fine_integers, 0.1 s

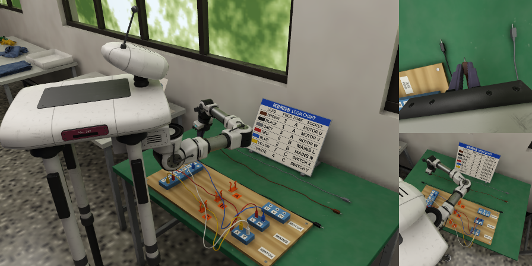R 483 529 112, -15 27 -95, 87 50 1, 12. Base. Camera 116 -1170 1080, 18 86 -48, 97 -23 -5
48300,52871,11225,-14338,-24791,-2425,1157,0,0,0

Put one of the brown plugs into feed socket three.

46234,49514,13043,-15101,-26249,-1078,0,-4,5,-1
